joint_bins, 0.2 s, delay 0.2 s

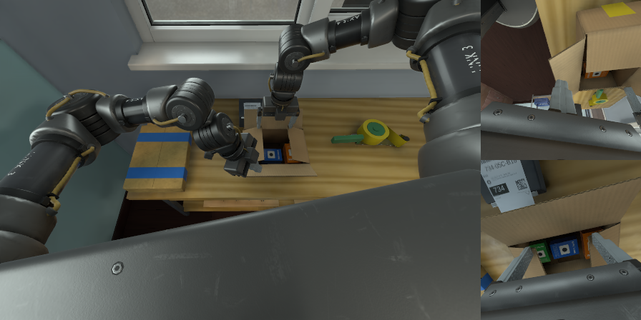R joints 98 27 -121 102 -63 2 -6, 513 -223 142, 0 0 -100, -18 -98 0, 110. L joints 71 4 -84 115 -69 -16 70, 333 -108 182, -13 -51 -85, 86 -48 16, 0. Torso joints 795. Base. Camera 113 -11 691, 45 -9 -89, -19 -98 0

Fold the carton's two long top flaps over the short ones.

124 127 127 123 130 126 125 255 114 131 122 122 136 116 120 3 128 128 128 128
